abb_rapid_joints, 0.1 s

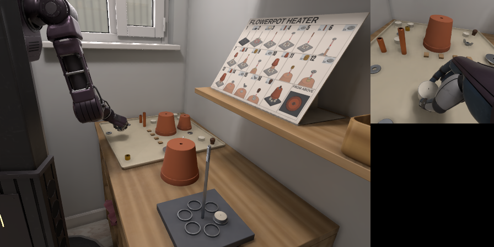R joints -13 14 -8 95 -32 -62 123, 385 -284 841, 52 7 -85, 5 -100 -5, 21, tips 13 16 104, 13 61 105, 5 38 53, -8 34 48, -18 34 43. Torso joints 851. Base. Camera -763 -464 1319, 92 -13 -37, -12 -99 5
MoveAbsJ [-13.2,14.1,-8.3,95.3,-32.1,-62.5,123.0], vmax, fine, tool0;
g_MoveTo 20.8;
Set_thumb [12.7,16.2,104.4];
Set_index [12.6,61.4,105.4];
Set_middle [5.3,37.8,52.7];
Set_ring [-8.3,34.3,47.8];
Set_little [-18.0,34.2,43.0];
Set_torso [851.1];
Set_base [0.0,0.0,0.0];

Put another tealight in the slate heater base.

MoveAbsJ [-21.0,13.5,-4.5,100.9,-33.5,-64.8,127.4], vmax, fine, tool0;
g_MoveTo 5.5;
Set_thumb [13.6,28.7,102.4];
Set_index [13.9,49.4,103.2];
Set_middle [5.3,37.3,53.4];
Set_ring [-8.6,34.0,48.1];
Set_little [-17.7,34.2,42.8];
Set_base [0.0,-0.1,0.0];
